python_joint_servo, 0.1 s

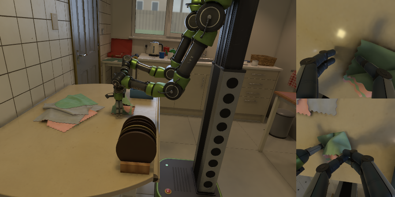R joints 5 12 94 55 -101 101, 540 -137 892, 1 23 -97, -4 -97 -23, 0, tips 0 -1 145, 12 1 146, -12 2 147. L joints -20 14 81 23 -77 126, 534 37 803, -5 18 -98, 30 -93 -19, 50, tips 0 34 145, 12 -33 147, -12 -33 147. Torso joints 656. Base. Camera 305 1119 1342, 3 -93 -36, -100 -6 6
right.servo_j([0.081, 0.205, 1.634, 0.957, -1.758, 1.763])
right.gripper.move(0.000)
right.move_thumb(0.000, -0.001, 0.145)
right.move_index(0.012, 0.001, 0.146)
right.move_middle(-0.012, 0.002, 0.147)
left.servo_j([-0.343, 0.239, 1.422, 0.404, -1.348, 2.199])
left.gripper.move(0.050)
left.move_thumb(0.000, 0.034, 0.145)
left.move_index(0.012, -0.033, 0.147)
left.move_middle(-0.012, -0.033, 0.147)
torso.move(0.656)
base.move(0.000, 0.000, 0.000)

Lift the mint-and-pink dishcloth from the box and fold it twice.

right.servo_j([0.114, 0.205, 1.596, 0.975, -1.757, 1.713])
right.move_thumb(0.000, 0.020, 0.131)
right.move_index(0.012, -0.015, 0.136)
right.move_middle(-0.012, -0.018, 0.136)
left.servo_j([-0.342, 0.242, 1.417, 0.404, -1.346, 2.197])
left.gripper.move(0.051)
left.move_thumb(0.000, 0.035, 0.145)
left.move_middle(-0.012, -0.034, 0.147)
